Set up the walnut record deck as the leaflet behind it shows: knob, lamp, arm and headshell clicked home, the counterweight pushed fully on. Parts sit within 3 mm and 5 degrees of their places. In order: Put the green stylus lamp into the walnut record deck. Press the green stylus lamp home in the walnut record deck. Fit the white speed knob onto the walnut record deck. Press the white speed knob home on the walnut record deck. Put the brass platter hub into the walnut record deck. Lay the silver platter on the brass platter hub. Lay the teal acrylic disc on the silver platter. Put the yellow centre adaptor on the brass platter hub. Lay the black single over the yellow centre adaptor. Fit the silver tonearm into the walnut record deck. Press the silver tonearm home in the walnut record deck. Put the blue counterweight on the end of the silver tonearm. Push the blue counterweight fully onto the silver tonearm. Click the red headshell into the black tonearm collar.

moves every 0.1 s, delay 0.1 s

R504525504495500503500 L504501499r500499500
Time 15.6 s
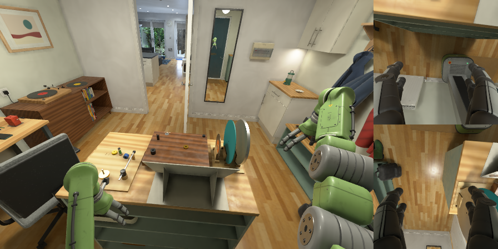C534 R639611374500600508400500498126t518426647i518574647m482574647r482426647e613574306 L429655315501600501600499500126t518574647i518426647m482426647r482574647e466619247 E499533

R514511510497499497500t500506500i500494500m500494500r500506500 L506497503500499501500t500494500i500506500m500506500r500494500
R528520507496499493500t500512500i500489500m500489500r500511500e473500508 L507483513505499501500t500488500i500512500m500512500r500488500e485503520
R545524507496499487500t500511500i500489500m500489500r500511500 L511465526512499501500t500489500i500511500m500511500r500489500
R559521510497499481500t500509499i500489499m500489499r500511499 L511450537517500503500t500491500i500511500m500511500r500489500
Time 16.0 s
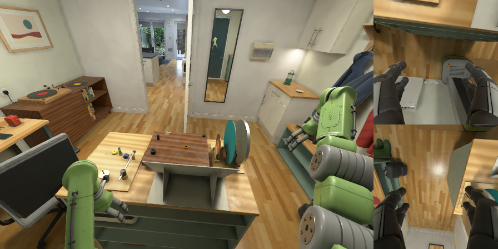C534 R649606376515598511401515497111t518437647i518564647m482564647r482437647e614571307 L430651319501600505600498502110t518563647i518437647m482437647r482563647e465619249 E499533

R567515512499499476500t500506500i500489500m500489500r500511500 L508436541519501505500t500494500i500511500m500511500r500489500
R568510513499499473500t500505500i500489500m500489500r500511500 L506430541520501506500t500495500i500511500m500511500r500489500
R563496516500499470500t500505500i500488500m500488500r500512500 L506427539520500505500t500495500i500511500m500511500r500489500
R556476520503499467500t500507500i500489500m500489500r500511500 L504426535519501506500t500493500i500511500m500511500r500489500
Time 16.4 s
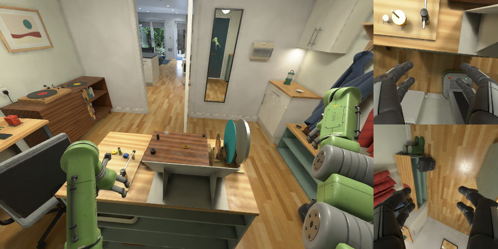C534 R676598379553583517416554499090t518444647i518550647m482550647r482450647e615574307 L432630335496596527600503502090t518556647i518449647m482449647r482550647e463615258 E499533

R545464521505498466500t500508500i500489500m500489500r500511500 L499426531518502508500t500492500i500511500m500511500r500489500
R534454521505496466500t500509500i500488500m500488500r500512500 L502426531519502508500t500492500i500511500m500511500r500489500
R524443522506495465500t500509500i500488500m500488500r500512500 L507425530520503506500t500491500i500512500m500512500r500488500
R515440522507494466500t500509500i500488500m500488500r500512500 L508430528519503504500t500491500i500512500m500512500r500488500
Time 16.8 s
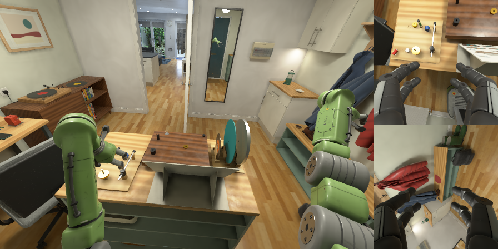C534 R690578386584548526450587502066t518455647i518536647m482536647r482463647e613581308 L431603349489586549599512501067t518546647i518463647m482463647r482537647e462607270 E499533

R506440522507493468500t500509500i500488500m500488500r500512500 L509436526518504503500t500491500i500512500m500512500r500488500
R497439521507493469500t500511500i500493500m500493500r500507500 L511442525516505502500t500490500i500511500m500511500r500493500
R488441521506492470500t500512500i500494500m500494500r500506500 L512447527515507501500t500488500i500506500m500506500r500494500
R481442520506490470500t500512500i500496500m500496500r500504500 L513447529515508501500t500488500i500504500m500504500r500496500
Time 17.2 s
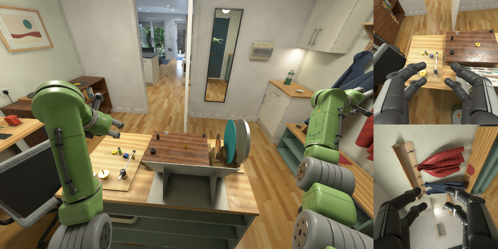C534 R688551393592505538490599509042t518468647i518526647m482526647r482474647e609587309 L431575359490571570599515499042t518533647i518475647m482475647r482526647e460597280 E499533

R474445519505489471500t500506498i500489497m500489497r500511497 L511459535514509499500t500494498i500510497m500510497r500490497
R469450518504489472500t500522492i500466485m500466485r500534485 L506478543513511494500t500478492i500533485m500533485r500466485
R463453518504488473500t500502500i500498500m500498500r500502500 L503506548509511491500t500497499i500502499m500502499r500498499
R457456518503487473500t500515496i500485494m500485494r500515494 L499535546504509490500t500485496i500514494m500514494r500485494
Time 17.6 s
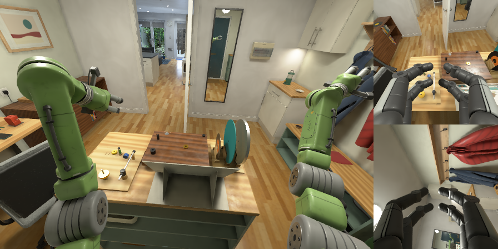C534 R674527399579468552527595517003t518485643i518504640m482507641r482493641e606592308 L432563376505558581599509487004t518515643i518496640m482494641r482507641e454593290 E499533

R452462518501487474500t500492504i500519507m500516506r500484506 L494548544503507490500t500508504i500481507m500483506r500516506
R449468518500487475500 L490545544505505489500t500506503
R446474517499486475500 L489526538507503492500m500485505
R443479515497486475500m500507501 L490504529509501496500e458509511
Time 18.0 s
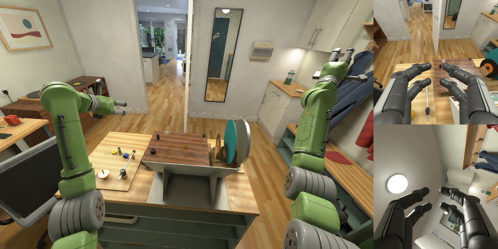C534 R651512406552444565555580525027t518478646i518521646m482520646r482480646e604595307 L428577393519550584598496480027t518522646i518479646m482479646r482521646e449601293 E499533

R447485510497487478500e465493500 L495496517507500498500e462505510
R453491508497489481500 L500499506
R456497509496489482500r500499500 L504504501
R449499507493488480500
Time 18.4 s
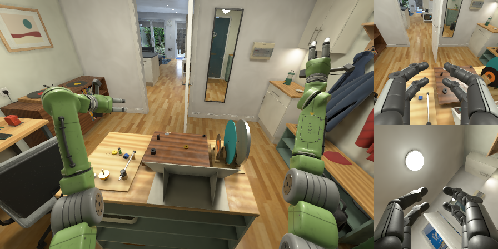C534 R630508410527437573569565531030t518477647i518523647m482523646r482478647e598584300 L426575397520544587598495480030t518523647i518477647m482477647r482522647e446603296 E499533

R438505507490485476500
R432517510487485474500e463492487
R438525512485487475500e466498492
R445531510484488476500e466494491
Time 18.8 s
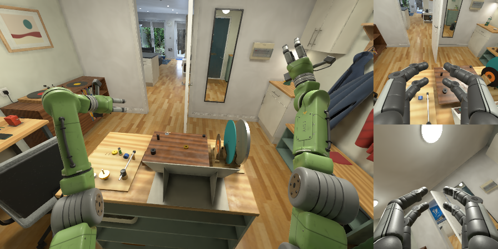C534 R603512412492447584582544536030t518477647i518523647m482523646r482477647e593580294 L426575398520544588598495480030t518523647i518477647m482477647r482523647e446604296 E499533

R449537506482489477500e466494491 Le472495497
R454545503480490478500
R460550500478492478500
R469555495476494477500
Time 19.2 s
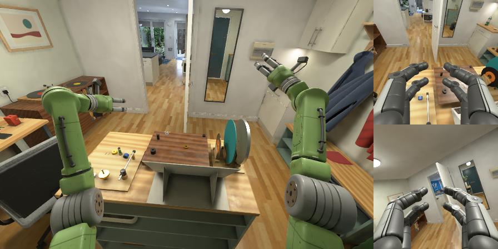C534 R581530412468478592589526537030t518477647i518523647m482523646r482477647e589580289 L426575398520544588598495480030t518523647i518477647m482477647r482523647e446603296 E499533

R480560491474497477500
R493560484474502477500
R502559480473504478500
R507552481476505481500
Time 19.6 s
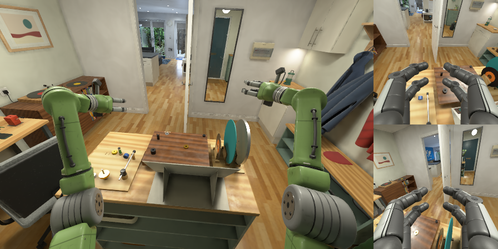C534 R576556405471524592596506529030t518477647i518523647m482523646r482477647e586585285 L426575398520544587598495480030t518523647i518477647m482477647r482523647e446603296 E499533

R509542485480505485500
R507528492487504490500
R504514498
R502506501497499499500
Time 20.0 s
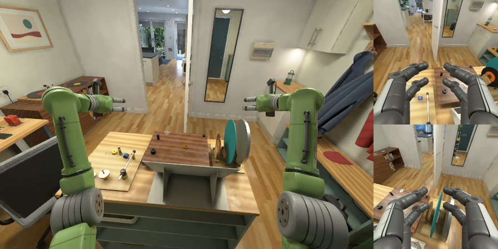C534 R579568400482544588597496522030t518477647i518523647m482523646r482477647e584588284 L426575398520544587598495480030t518523647i518477647m482477647r482523647e446603296 E499533

hold
hold
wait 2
R501504503
R502506504 L506504501
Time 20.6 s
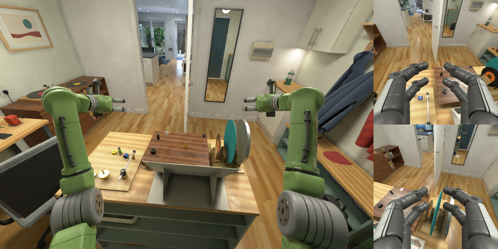C534 R579568400481545587597496523030t518477647i518523647m482523646r482477647e584587285 L426575398520544588598495480030t518523647i518477647m482477647r482523647e446603296 E499533

R502507504 L507504501
hold
R502504502
L505503501
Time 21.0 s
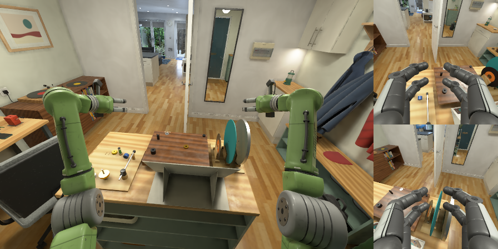C534 R579569401481545587597496523030t518477647i518523647m482523646r482477647e584587285 L426575398520544588598495480030t518523647i518477647m482477647r482523647e447603296 E499533

hold
B502498500
B510493500
B522484500
B533477500
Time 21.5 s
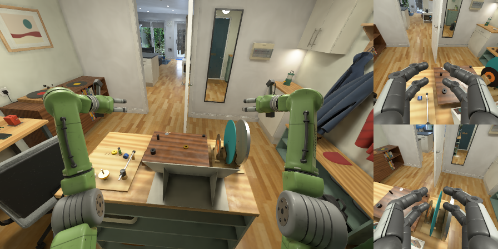C533 R579568401481545587597496523030t518477647i518523647m482523646r482477647e587587289 L427575398520543588598495480030t518523647i518477647m482477647r482523647e450604300 E499533

B537474500
L509505509 B534476500
B525481500
B512490500
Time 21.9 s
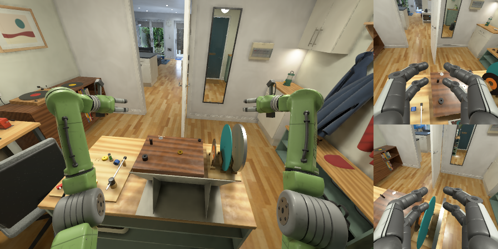C534 R579571400481546587597497523030t518477647i518523647m482523646r482477647e583587283 L427576398520545587598496480030t518523647i518477647m482477647r482523647e445603294 E499533

B501493499
B495485496
B490467494
L491496483 B485450497
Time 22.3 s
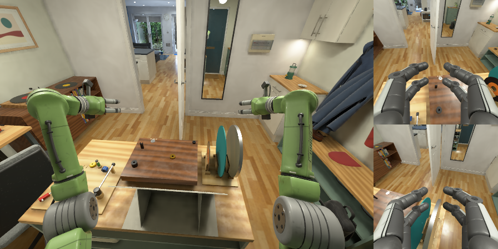C536 R570581394480552583597500524030t518477647i518523647m482523646r482477647e572589268 L418576388520546587598496480030t518523647i518477647m482477647r482523647e434603279 E499533

R503446473e490485517 L506492486 B484437497
R510443479 L513495494 B482426490
B476414485
R504473502 B468405485
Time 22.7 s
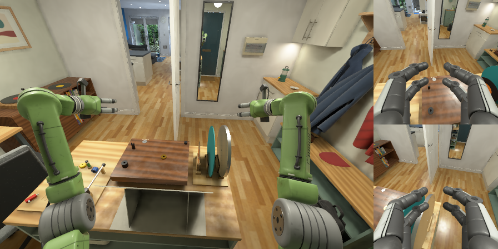C534 R572573396480549585597498524030t518477647i518523647m482523646r482477647e578588278 L419572390520543588598496480030t518523647i518477647m482477647r482523647e440602289 E499533

L511505508499501501500 B464402485
R512490494 B464406485
B464412489
B463420493
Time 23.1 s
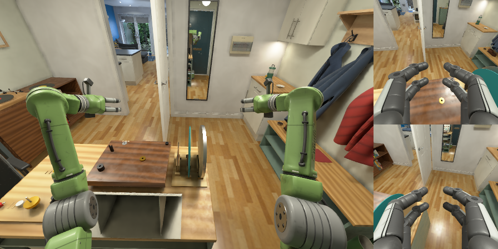C535 R572575395480549585597499524030t518477647i518523647m482523646r482477647e575588270 L420573390520545587598497479030t518523647i518477647m482477647r482523647e437602282 E499533

B469438503
R490446466 B481468505
B481490498
R469437477 L471511499 B480502518
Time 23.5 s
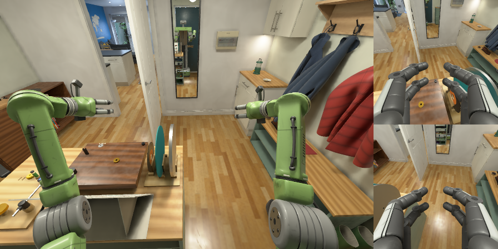C535 R563585393478554581597503524030t518477647i518523647m482523646r482477647e556591270 L410572385519545587598499479030t518523647i518477647m482477647r482523647e417604278 E499533

L478509499500500497500 B478505532
R485434464 L488499489 B481498532
R495434460 L499494488 B481481540
R503437463 L508495493501500499500 B483466546
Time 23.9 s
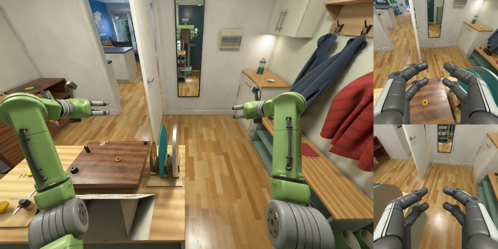C536 R564586392480556580597501524030t518477647i518523647m482523646r482477647e564592267 L411575383521545587598496479030t518523647i518477647m482477647r482523647e424604272 E499533

R502439471 B483459547
R489439479513500497500 B481453550
R481436483 B481450566
R484434483 L487508504 B481450587
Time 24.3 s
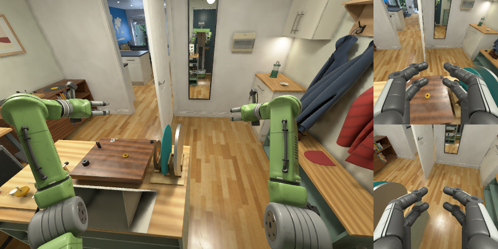C535 R558587394479555581597502524030t518477647i518523647m482523646r482477647e553593272 L405573387520544588598496479030t518523647i518477647m482477647r482523647e414605280 E499533

R489434484 B476452607
R496430473514500497500 L500498493 B474457618
B472457625
R487421452 B469449631
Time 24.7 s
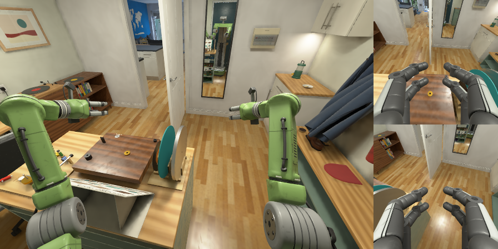C537 R559588391479557580597502524030t518477647i518523647m482523646r482477647e555591264 L406574382520545587598496479030t518523647i518477647m482477647r482523647e414604267 E499533

R488427456 L492498489 B467445637
R495432464 B467442642
R500435470 B469442641
B470441641
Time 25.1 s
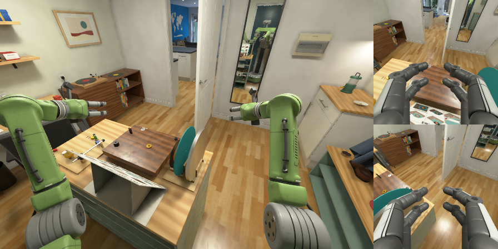C535 R560586392480555581597502524030t518477647i518523647m482523646r482477647e557594272 L407573384520543588598496479030t518523647i518477647m482477647r482523647e417605276 E499533

R488438485 B471440644
R483434484 B473440645
R484431477 B475442641
B479442629
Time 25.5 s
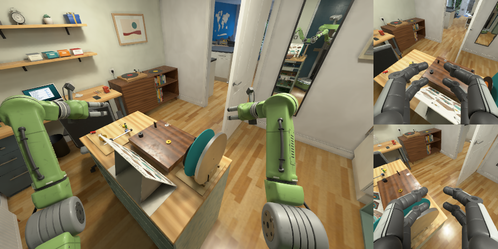C536 R555588392479556580597503524030t518477647i518523647m482523646r482477647e546592267 L402574385520545587598497479030t518523647i518477647m482477647r482523647e406604268 E499533

R478425467 L481499490 B486440614
R475432490513500495500 L479511512 B496437599
R486461524 L491525540496500500500 B505440584
R497505540 L504525546 B511442577
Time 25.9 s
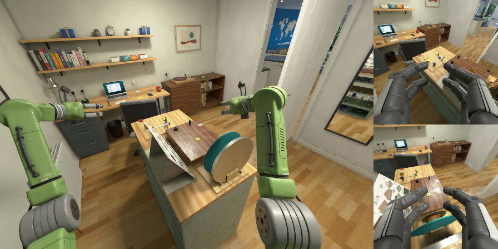C532 R547566401481544588597495523030t518477647i518523647m482523646r482477647e541587296 L394570398521541589598495479030t518523647i518477647m482477647r482523647e401603299 E499533

R501525529 B513444570
R502506501 B512446565
R506488476 B507453564
B500461562
